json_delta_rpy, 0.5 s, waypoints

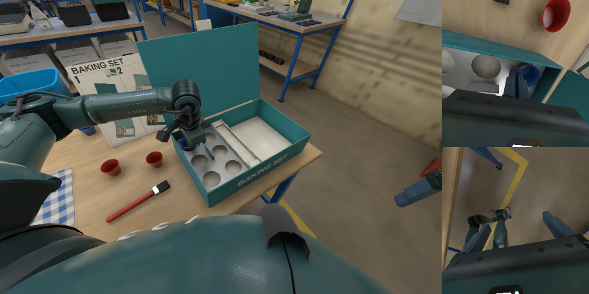R 321 -329 204, 1 0 -100, 0 -100 0, 110. L 433 220 85, 13 14 -98, 63 75 19, 4. Base. Head 16 49. Camera 104 22 499, 63 18 -75, 28 -96 0

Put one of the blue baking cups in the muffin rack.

{"left": {"position": {"x": 0.0, "y": -0.3, "z": -5.3}, "rotation": {"roll": 0.0, "pitch": 0.0, "yaw": 0.2}}}
